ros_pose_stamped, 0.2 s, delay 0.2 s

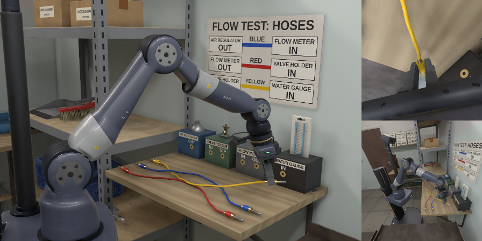R 648 49 916, 24 -7 -97, 26 97 0, 15. Base. Camera 82 -961 1345, 26 94 -21, 96 -27 1
pose: {position: {x: 0.6477, y: 0.0488, z: 0.9162}, orientation: {x: 0.130, y: 0.984, z: -0.019, w: 0.124}}
gripper: {position: 0.0146}
base: {forward: 0.0000, left: 0.0000, turn_left: 0.000}

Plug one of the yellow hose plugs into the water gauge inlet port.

pose: {position: {x: 0.6593, y: 0.0630, z: 0.9161}, orientation: {x: -0.015, y: 0.992, z: 0.004, w: 0.126}}
gripper: {position: 0.0004}
base: {forward: -0.0001, left: -0.0001, turn_left: 0.000}
